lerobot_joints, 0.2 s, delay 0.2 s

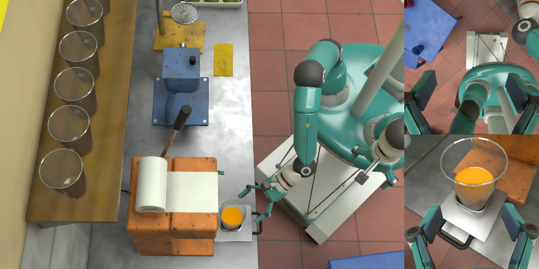R joints -31 54 100 -110 50 129, 636 5 122, 81 -17 -55, -20 -98 0, 84. L joints -23 13 66 -19 108 18, 414 198 439, 0 0 -100, 0 -100 0, 96. Torso joints 521. Camera 1063 238 1621, -30 -32 -90, -74 67 0
{"right_j1.pos": -30.8, "right_j2.pos": 54.0, "right_j3.pos": 99.6, "right_j4.pos": -110.0, "right_j5.pos": 49.8, "right_j6.pos": 129.4, "right_grip.pos": 88, "left_j1.pos": -22.6, "left_j2.pos": 13.0, "left_j3.pos": 66.3, "left_j4.pos": -19.3, "left_j5.pos": 107.7, "left_j6.pos": 17.8, "left_grip.pos": 100, "t1.pos": 521.4}

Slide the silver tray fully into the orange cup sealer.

{"right_j1.pos": -35.1, "right_j2.pos": 55.3, "right_j3.pos": 98.3, "right_j4.pos": -97.9, "right_j5.pos": 41.8, "right_j6.pos": 118.0, "right_grip.pos": 18, "left_j1.pos": -22.6, "left_j2.pos": 13.0, "left_j3.pos": 66.4, "left_j4.pos": -19.3, "left_j5.pos": 107.6, "left_j6.pos": 17.8, "left_grip.pos": 100, "t1.pos": 521.4}
